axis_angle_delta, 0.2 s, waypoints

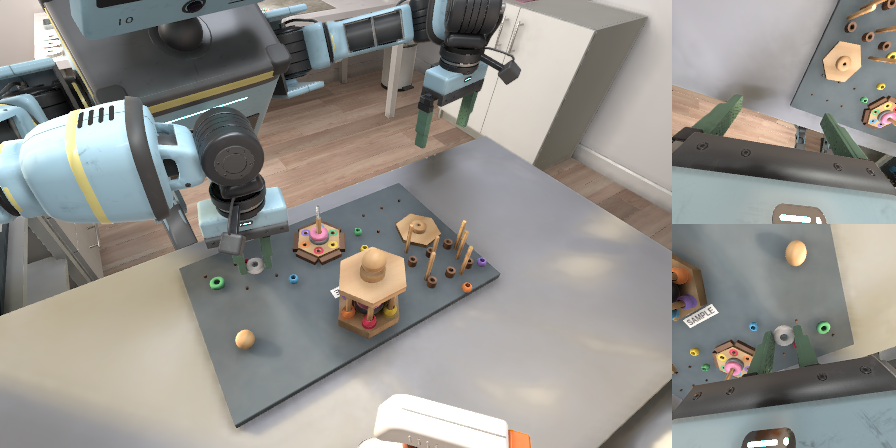R 490 -85 87, 0 -1 -100, -34 -94 1, 27. L 485 336 164, -1 0 -100, 1 -100 0, 110. Base. Camera 850 -210 531, -56 44 -71, 62 79 1

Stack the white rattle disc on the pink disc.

right position: -0.8 4.6 1.9; rotation: 0.13 -0.47 0.87 0.1; gripper: 2.3
left position: 0.0 0.0 -0.1
base: 0.0 0.0 0.0
